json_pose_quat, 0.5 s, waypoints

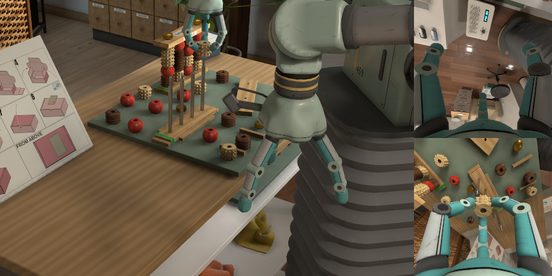R 355 -440 229, 0 0 -100, 22 98 0, 34, tips 0 -25 146, 22 12 147, -22 12 147. L 389 357 310, 0 0 -100, 0 -100 0, 142, tips 0 82 147, 71 -41 147, -71 -41 147. Base. Camera 677 1135 826, -19 -86 -48, -98 19 3
{"right": {"position": [0.355, -0.440, 0.229], "rotation": [0.000, -0.111, -0.994, -0.002], "gripper": 0.034, "thumb": [0.000, -0.025, 0.146], "index": [0.022, 0.012, 0.147], "middle": [-0.022, 0.012, 0.147]}, "left": {"position": [0.389, 0.357, 0.310], "rotation": [0.000, 1.000, 0.000, -0.001], "gripper": 0.142, "thumb": [0.000, 0.082, 0.147], "index": [0.071, -0.041, 0.147], "middle": [-0.071, -0.041, 0.147]}, "base": [0.000, 0.000, 0.000]}

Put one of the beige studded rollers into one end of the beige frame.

{"right": {"position": [0.349, -0.458, 0.221], "gripper": 0.019, "thumb": [0.000, -0.018, 0.144], "index": [0.014, 0.008, 0.144], "middle": [-0.014, 0.008, 0.144]}, "left": {"position": [0.390, 0.357, 0.310]}}
